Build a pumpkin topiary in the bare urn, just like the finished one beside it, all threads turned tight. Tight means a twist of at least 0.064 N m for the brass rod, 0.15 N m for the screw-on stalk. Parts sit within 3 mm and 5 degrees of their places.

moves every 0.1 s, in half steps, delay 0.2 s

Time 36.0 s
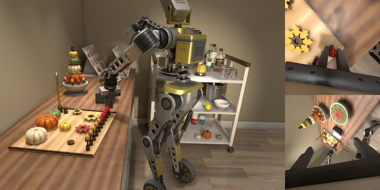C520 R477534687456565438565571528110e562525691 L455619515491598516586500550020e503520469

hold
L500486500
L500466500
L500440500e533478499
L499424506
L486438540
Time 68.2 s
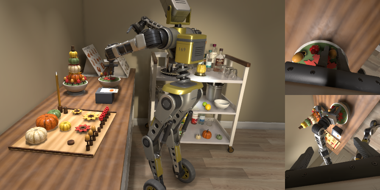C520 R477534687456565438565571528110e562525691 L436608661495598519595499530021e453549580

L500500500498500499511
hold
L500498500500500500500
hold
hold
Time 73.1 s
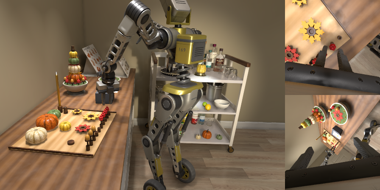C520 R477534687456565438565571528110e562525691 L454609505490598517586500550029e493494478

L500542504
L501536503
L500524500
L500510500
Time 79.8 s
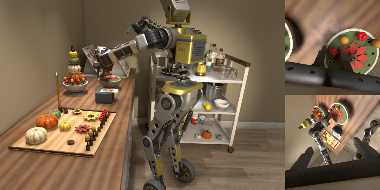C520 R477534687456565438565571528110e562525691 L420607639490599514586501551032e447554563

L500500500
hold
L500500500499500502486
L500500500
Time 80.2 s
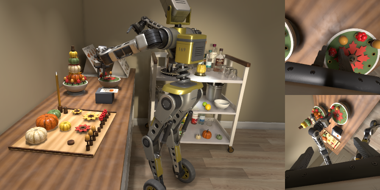C520 R477534687456565438565571528110e562525691 L420607639490599511586503551032e448554564

L500500500500500500500
hold
hold
hold
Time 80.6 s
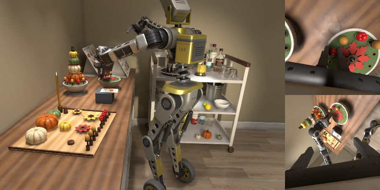C520 R477534687456565438565571528110e562525691 L420607639489599511586504551020e448554564

L499498497505500499500
L499496497509500496500
L499498497509500496500
L498502499507500500500e496500484
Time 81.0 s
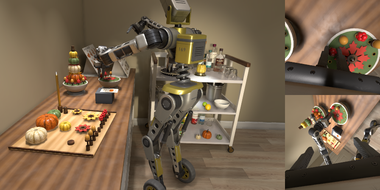C520 R477535687456565438565571528110e562525691 L420607638490599513586502551020e447555562

L498502499504500500500e494496490
hold
hold
L500500500500500500512
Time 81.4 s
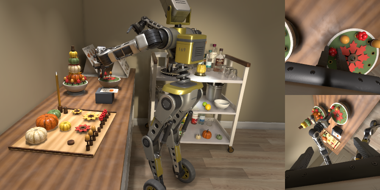C520 R477535687456565438565571528110e562525691 L419607638491598518586499551020e446554559

hold
hold
hold
hold
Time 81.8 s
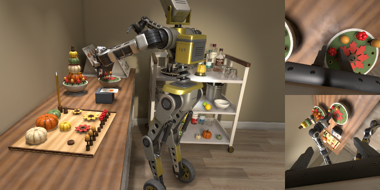C520 R477534687456565438565571528110e562525691 L419607638491598518586498551032e446554559

hold
hold
L500484500
L501464498
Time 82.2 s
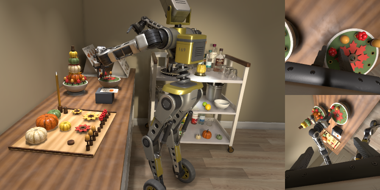C520 R477534687456565438565571528110e562525691 L419607638491598518586499551032e446554559

L502442489
L503434474
L506454439
L509482406
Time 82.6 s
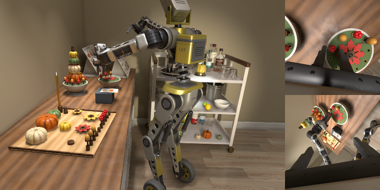C520 R477535687456565438565571528110e562525691 L420598636491598518586499551032e444551556

L511502390498500499500
L511508390
L511510390
L511510390
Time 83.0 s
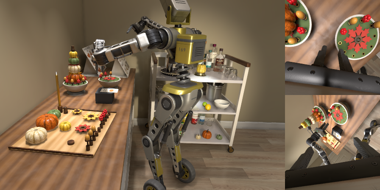C520 R477534687456565438565571528110e562525691 L422594616491598518586499551032e443550534

L512510389
L514510390
L517512392
L519510393
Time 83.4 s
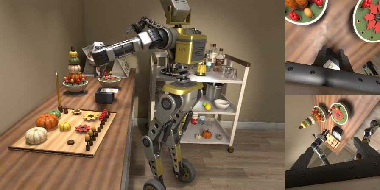C520 R477534687456565438565571528110e562525691 L424596592491598517586499551032e448542509

L520510394
L523510393
L526510392e554396451
L528510393
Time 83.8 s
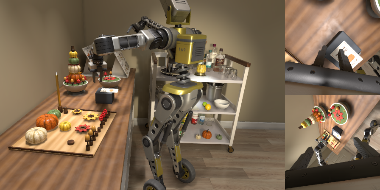C520 R477534687456565438565571528110e562525691 L428598568491598517586499551032e458521492

L529510394
L531510395499500502497
L535510397
L536510398
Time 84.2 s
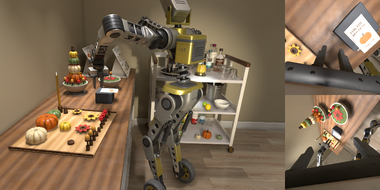C520 R477534687456565438565571528110e562525691 L435601544491598517586499551032e471501486

L539510398
L539510398
L538512399
L537514401498502499500
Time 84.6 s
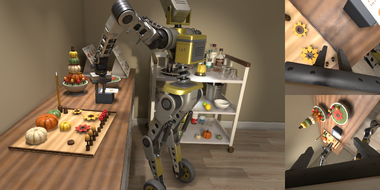C520 R477534687456565438565571528110e562525691 L443603522490598517586500551029e482490484

L535514412
L529514427
L520514449
L514512469
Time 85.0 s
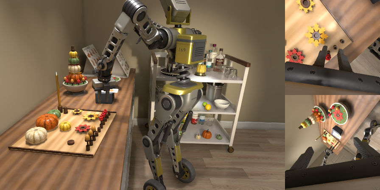C520 R477534687456565438565571528110e562525691 L451606501490598517586500551029e494492478

L506508485
hold
hold
hold
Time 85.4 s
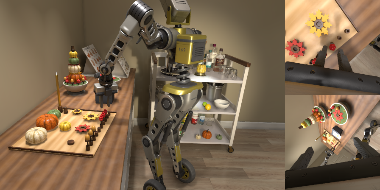C520 R477534687456565438565571528110e562525691 L453608495491598517586500550029e497494477

hold
hold
hold
hold
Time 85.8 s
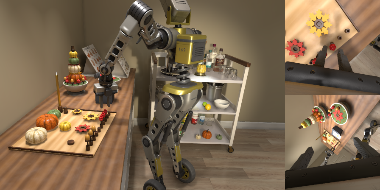C520 R477534687456565438565571528110e562525691 L453608495491598517586500550029e497494477

L501510503
L500524504
L501536503
L501542503
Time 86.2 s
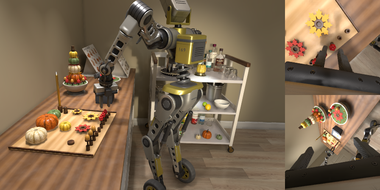C520 R477534687456565438565571528110e562525691 L453610496491598517586500550029e494495477

L499536502
L500524500
L501512498
hold
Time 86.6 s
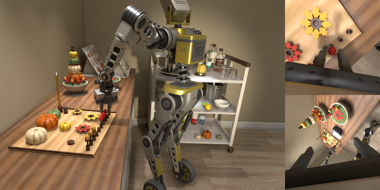C520 R477534687456565438565571528110e562525691 L453618496491598517586499550029e489499477

hold
L501500503500500500489
hold
L500500500
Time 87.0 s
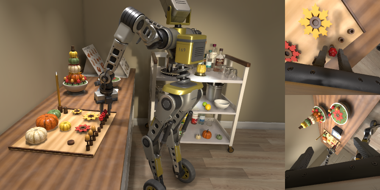C520 R477534687456565438565571528110e562525691 L453619496491598517586500550029e488500477

hold
hold
hold
L500484500
L500464500
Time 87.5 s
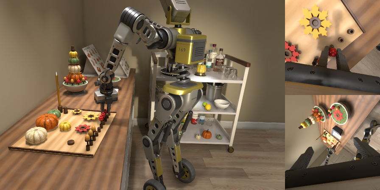C520 R477534687456565438565571528110e562525691 L453619496491598517586500550021e488500477

L499440502
L498424511
L492436546
L484460583
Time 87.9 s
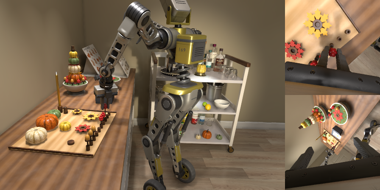C520 R477534687456565438565571528110e562525691 L453606497490598516586500550021e497492477

L480478602
L480486606
L481490607
L482490605e446516517
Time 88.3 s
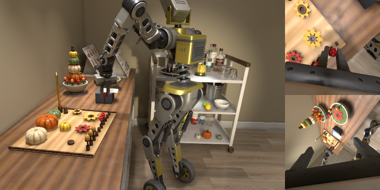C520 R477535687456565438565571528110e562525691 L449600518491598516587500550021e486485485

L481490604
L478490605
L482492605
L484492607
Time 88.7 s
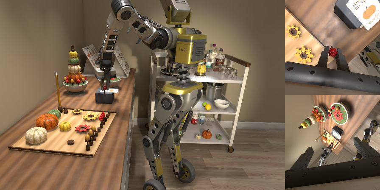C520 R477534687456565438565571528110e562525691 L445598541491598516587500550021e474492488

L487490606
L487490606
L488490607
L493492607
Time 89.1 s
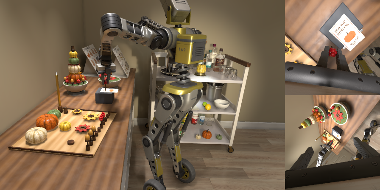C520 R477534687456565438565571528110e562525691 L442596564491598516586500550021e461513490

L496492606
L497492607e461622598
L499492608
L504490609
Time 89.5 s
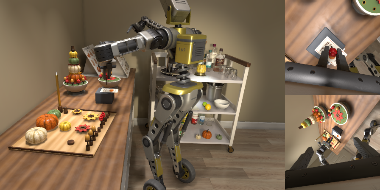C520 R477534687456565438565571528110e562525691 L441594588491598517586499551021e451545507

L507492606
L507492606
L509492607
L509492607
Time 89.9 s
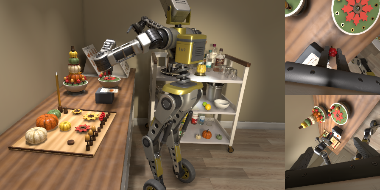C520 R477534687456565438565571528110e562525691 L442592612491598516586500551021e446557533

L510494606
L510496606
L510500606
L511506604
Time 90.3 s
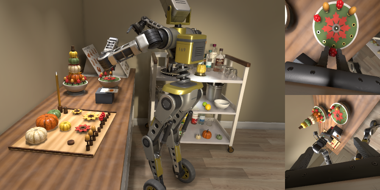C520 R477534687456565438565571528110e562525691 L444590635491598516586500551021e448558558

L509516588
L505522570
L503526543
L501524522
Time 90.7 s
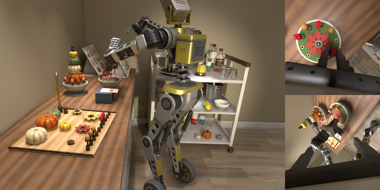C520 R477535687456565438565571528110e562525691 L446593655491598516586500550021e454556576

L500516507
hold
hold
hold
